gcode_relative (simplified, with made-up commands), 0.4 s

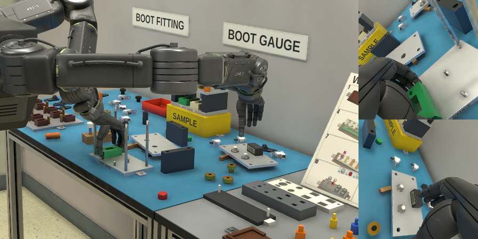R 632 -251 124, 0 1 -100, 72 69 1, 81, tips 13 -10 103, 18 89 104, 3 90 105, -11 90 102, -24 88 86. L 371 -23 36, 0 0 -100, -100 -6 0, 52, tips 13 -6 104, 17 -70 105, 3 -71 105, -10 -71 102, -23 -66 92. Base. Camera -338 -1383 549, 54 80 -27, 83 -55 4

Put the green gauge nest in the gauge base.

T2 G91 G1 X0.0 Y-0.3 Z-8.5 A0.0 B0.0 C0.0 S51.4
T2 M100 (thumb) 0.1 17.8 1.3
T2 M100 (index) -0.4 -11.1 0.3
T2 M100 (middle) -0.1 -4.7 0.4
T2 M100 (ring) 0.4 -2.7 0.2
T2 M100 (little) -0.1 -1.2 0.0
